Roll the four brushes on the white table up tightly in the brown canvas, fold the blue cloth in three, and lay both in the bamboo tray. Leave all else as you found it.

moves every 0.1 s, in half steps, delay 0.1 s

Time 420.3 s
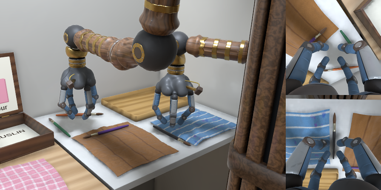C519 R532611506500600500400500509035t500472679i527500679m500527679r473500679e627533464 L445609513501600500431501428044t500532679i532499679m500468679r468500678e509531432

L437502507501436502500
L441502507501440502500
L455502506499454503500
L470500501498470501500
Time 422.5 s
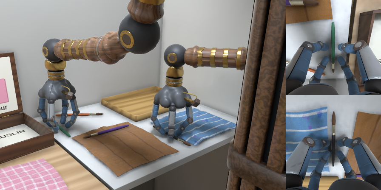C519 R531622506500600500400500510035t500472679i527500679m500527679r473500679e626533465 L426622516500600500486500401044t500532679i532499679m500468679r468500678e500525448

hold
Li501501500
L502500499
Rt500502500i497500500m500497500r502500500 Lt500498500i498500500m500502500r502500500
Rt500504500i495500500m500495500r504500500 Lt500496500i496500500m500504500r504500500
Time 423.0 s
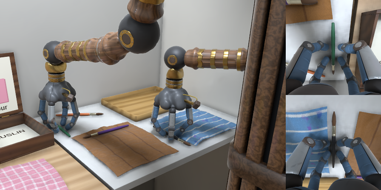C519 R532623506500600500400500510035t500473678i527500679m500527679r473500679e626533465 L426623516500600500486500401044t500532679i532500679m500468679r468500678e500524448

Ri495500500m500495500 Lt500496500
Rt500504501i495500500m500495500r504500501 Lt500496500i496500500m500504500r504500500
Rt500504501i495500500m500495500r504500501 Lt500496500i496500500m500504500r504500500
Rt500504501i494500500m500494500r504500501 Lt500496500i496500500m500504500r504500500
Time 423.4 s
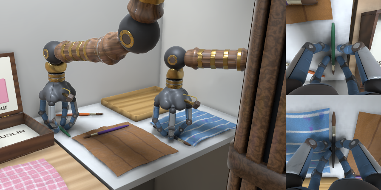C519 R532623506500600500400500510023t500479679i522500679m500522679r478500679e626533465 L426623516500600500486500401035t500527679i527500679m500472679r472500679e500524448

Rt500503500i499500500m500494500r505500500 Lt500496500i495500500m500505500r504500500
Rt500506497i491500495m500491495r508500496 Lt500496500i495500500m500505500r504500500
Rt500516491i477500486m500477486r522500487 Lt500496500i495500500m500505500r504500500
Rt500521487i469499481m499470480r529500481 Lt500496500i495500500m500505500r505500500
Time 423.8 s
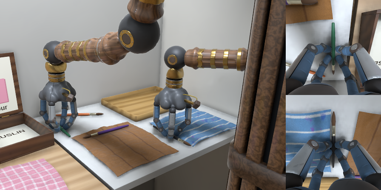C519 R532623507500600500400500510016t500482679i518501678m501517679r482499678e626533465 L426623516500600500486500401024t500522679i522500679m500478679r477500679e500524448

Rt500516491i479498488m498479487r520501488 Lt500496500i495500500m500505500r505500500
Rt500510495i485498493m497486493r513502493 Lt500501500i501500500m499502500r505500500
Rt500506498i491497496m497492496r508502496 Lt500495497i492500496m499507496r507499496
Rt500503499i496497498m497496498r504502498 Lt500486492i479500488m499520488r519499488
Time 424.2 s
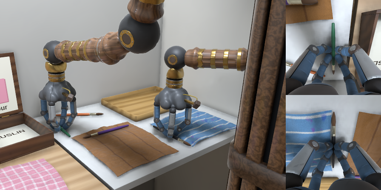C519 R532623506500600500400500509009t500485678i514503677m503514677r486498677e626533465 L426623516500600500486500401020t500520679i520500679m501481680r481501680e500524448

Lt500478487i468501479m499531479r530499479
Lt500478486i470503479m498530479r528498480
R501502497 L502498499t500485491i475503483m498525483r524497484
R501490497 L502484499t500488493i479504486m498522486r520496487e504498507
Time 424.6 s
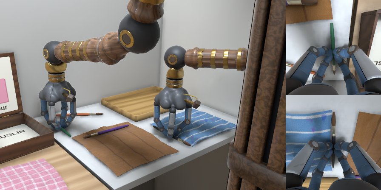C519 R532623506500600500400500509010t500484678i515502677m503514677r485498677e626533465 L426623516500600500486500401007t500513675i514496676m502486676r487504675e500524448

R501472497 L502468499
R503456498t500504498i494498497m498494497r505502497 L502452499t500487492i478504485m498523485r520495486
R503448498t500505498i493499497m498493497r507502497 L501446497
R502450499t500505497i492499496m498492496r508502496 L502450499t500487492i476505484m497523484r522495485
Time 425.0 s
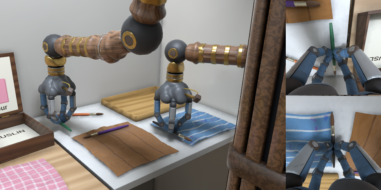C519 R532616506500600500400500510010t500485678i514502677m502514677r485498677e627533465 L426616516499600500486500401006t500513675i514496676m503487676r487504675e502525447

R500460500t500506497i490498495m498490495r509502496 L502462499t500486491i475505483m497524483r523494484
R500478500t500507496i489498494m498489494r511502494 L502478499t500485491i474505482m497525482r524494483
Rt500508496i488498493m498487493r512502494 Lt500485490i473505481m497526481r525494482
Rt500509495i487498492m498487492r513502492 Lt500484490i472505480m497527481
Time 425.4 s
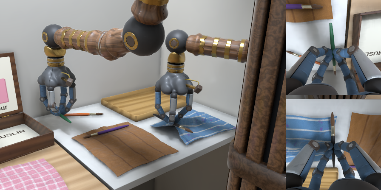C519 R532609506500600500400500510009t500485678i514502678m503514678r485498678e627533464 L426609516500600500486500401006t500512675i514496676m503487676r487504675e503526447

Rt500510495i486498492m497486492r514502492 Lt500483489i471505479m497528480r527494481
Rt500510494i484498491m497484491r515502491 L503498498500502500500
R501504497t500511494i483498490m497483490r517502490 L513498495500512500500
R498508497t500512493i482498489m497482489r518502489 L527498491500526500500i471504479m497529479r527496480
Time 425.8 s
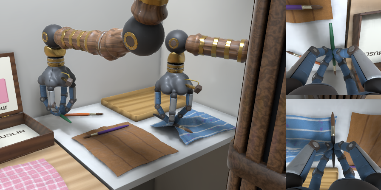C519 R532609506500600500400500510008t500486678i514502678m503514678r486498678e627533464 L426609516500600500485500401006t500512675i514496676m502487676r488504676e503526447

R497512495t500513492i481498488m497481488r519502488 L546498487500542500500
R496514493i480498487m497480487r520502487 L563500481500556500500
R496518493t500514491i479498486m497479486r521502486 L571500479500566500500
R496520493t500515491i478497486m497478486r522502486 L576500479500570500500
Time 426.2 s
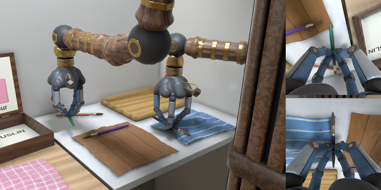C519 R531612505500600500400500510008t500486678i513503678m503513678r486498678e627533465 L437609513499600500451500413006t500512675i513496676m502487676r488505676e507529438

R495518496i477497485m497477485r523502485 L576500479499570498500
R495516496t500516490i476497484m497476484r524502484 L576500479499570498500
R497516495t500517489i475497483m497475483r525502483 L574500480499570498500
R498516497t500518489i474498482m497474482r526502482 L574500480499570498500
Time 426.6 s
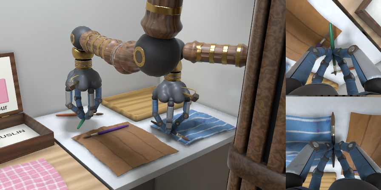C519 R529617504500600500400500510008t500486678i513502678m503513678r486498678e625533466 L453609509499600500413499450006t500512675i513496676m502487676r488505676e511533424

R498514497t500519488i473497481m497473481r527502481 L566500482501570497500
R498512497i472497480m497472480r528502480 L555500484502568499500
R498512497t500519487i471497479m497471479r529502479 L549508485500556500500
R499510498 L544518488499542498500
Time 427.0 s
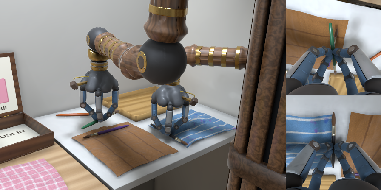C519 R529620504500600500400500510007t500487677i513503678m503513678r486497677e625533466 L467609505499600500400499499006t500512675i513496676m502487676r488505676e513535413

R499510498t500521486i469497477m497469477r531503478 L534532491499522498500
R499510498 L524546493
R501510497t500522485i468497476m497468476r532503476 L513546495502500499500
R501508497 L503536498
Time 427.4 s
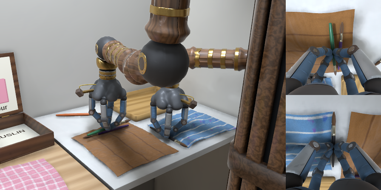C519 R528622504500600500400500510007t500487677i513503677m503513677r487497677e624533467 L474618504500600499401500514006t500512675i513496676m502487676r488505676e514535409

R503508498 L500520500
hold
hold
hold
Rt500521486i469496477m497469477r530503477 Lt500487492i478503485m498522485r521496486
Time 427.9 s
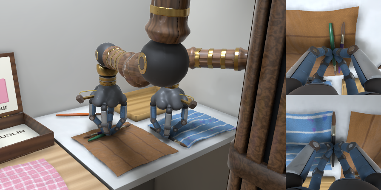C519 R528622504500600500400500510007t500487677i513504677m503513677r487497677e624533467 L474622504500600500401500514006t500512675i513496676m502487676r488505676e514535409

Rt500509492i483496486m497483486r517503486 Lt500495498i492501496m499508496r507499496
Rt500483501i510496498m497511498r490503498 Lt500501500i501500500m500499500r499500500
R503508498t500472502i530497502m497531502r477503501 Lt500501500i501500500m500499500r499500500
Rt500474503i533497504m498533504r467504504 Lt500506500i506501500m500495500r494499500
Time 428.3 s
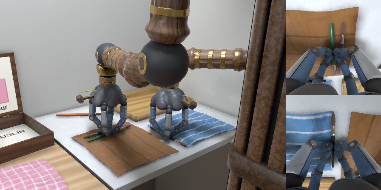C519 R528623504500600500400500510018t500479676i516501674m501517675r483498675e624533467 L474622504500600500401500514008t500513676i514497677m502485677r486504676e514535409

Rt500480501i525499503r474501503 Lt500513502i512502502m499488502r487498502
Rt500485501i510500501m500509501r487500501 Lt500516502i515502502m499485502r484497502
Rt500489501r494500501 Lt500512502i512502502m499488502
Rt500493501r496500501 L502498499m499493501r492498502
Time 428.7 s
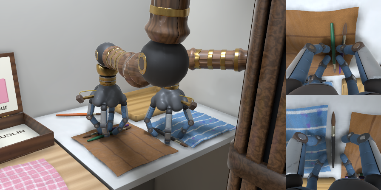C519 R528623504500600500400500510073t500453678i546500679m500545679r455500678e624533467 L474621504500600500401500514035t500528678i527498678m501473678r473502678e514535409

Rt500501500i496500499m500496499r502500500 Lr496499501
Rt500508498i490500497m500490497r509500498
Rt500514496i483500494m500483494r516500495 Li501501500m500499500
Rt500514496i483500494m500483494r517500494
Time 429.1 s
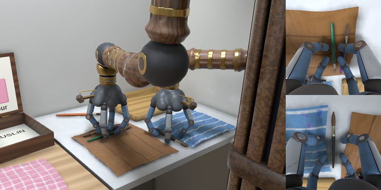C519 R528623504500600500400500510063t500456677i539500677m500539677r460500677e624533467 L474621504500600500401500514044t500532678i531499679m500469679r468500679e514535409

Rt500507499i492500498m500492498r508500498
Rt500491504i515500505m500516505r485500505
Ri518500506
R503498501 L501496497
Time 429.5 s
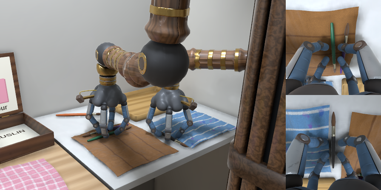C519 R528623504500600500400500510057t500460677i536500677m500536677r463500677e624533467 L474621504500600500401500514044t500532678i532500679m500468679r468500679e514535409

Rt500495501 L501482497
Rr496501501 L500464500
Rt500497501r496501501 L497442506
Rt500499500 L490430515498498501500
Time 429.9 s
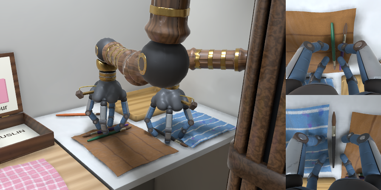C519 R529623504500600500400500510072t500454679i545500679m500545679r456500678e624533466 L473616504500600500401500514044t500532678i532500679m500468679r468500679e514535408

R503502501t500501500 L479442531498480501500
Rr497501501 L467462550500462500500
L453474567500452500500
Rr496500501 L445480576500448500500e496482609
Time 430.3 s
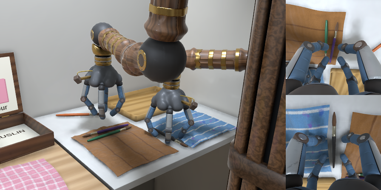C519 R529623504500600500400500510071t500455679i545500679m500545679r455500678e624533466 L467605512500600500400500494044t500532678i532500679m500468679r468500679e513534416

L444480582500446500500
R503500501 L446480582500446500500
Rr496500501 L441478581501444502500
L441480581501446502500
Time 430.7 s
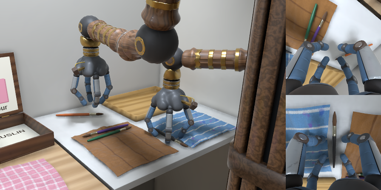C519 R529623504500600500400500510071t500455679i546500679m500545679r454500679e624533466 L454601530501600500411501455044t500532678i532500679m500468679r468500679e511529440

L443480577501448502500
R502502499 L449480571501452502500
Rt500499500 L461484555501462502500
L473488537501474502500
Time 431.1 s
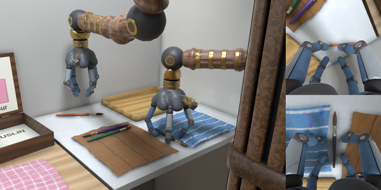C519 R529623504500600500400500510071t500455679i546500679m500545679r454500678e624533466 L442598547501600500434501425044t500532678i532500679m500468679r468500679e505518461

L487494517
Rr497500502 L497496502501496502500
hold
hold
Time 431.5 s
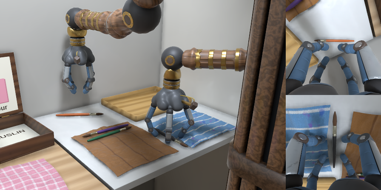C519 R529623504500600500400500510071t500454679i546500679m500545679r454500679e624533466 L440597550501600500441500419044t500532678i532500679m500468679r468500679e502514467

R505502501 L502500499
R510502506r498499501
R511502507
R511502507
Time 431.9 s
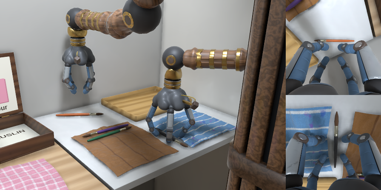C519 R530623505500600501400500509072t500454679i546500679m500545679r454501679e625533466 L440597550500600500441500419044t500532678i532500679m500468679r468500679e502514467

R509496504
R503488498r497498501
R496482493r499499500
R491478489r501500499
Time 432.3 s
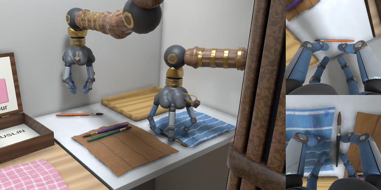C519 R531621506500600500400500510072t500454679i546500679m500545679r452499680e626533465 L440597550500600500441500419044t500532678i532500679m500468679r468500679e502514467

R488484488r502501499
R488492488
R493496492
hold
